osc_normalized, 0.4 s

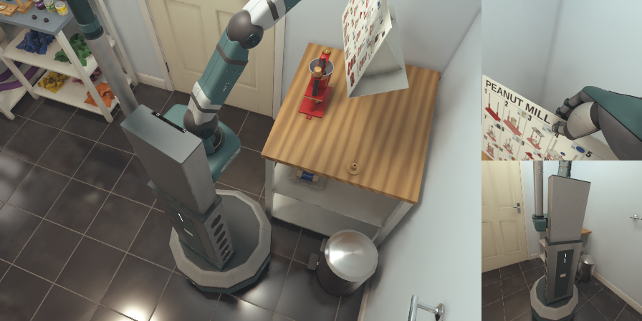R 648 -284 1405, 34 22 -91, 55 -84 0, 0, tips 15 41 124, 24 55 125, 7 52 126. Base. Camera -421 -572 2125, 39 34 -86, 58 -81 -6

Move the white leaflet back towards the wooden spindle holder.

[0.122, -0.377, -0.277, -0.005, -0.010, -0.091, 0.99, 0.000, 0.000, 0.000, 0.000, 0.000, 0.000, 0.000, 0.000, 0.000, 0.000, 0.000, 0.000]
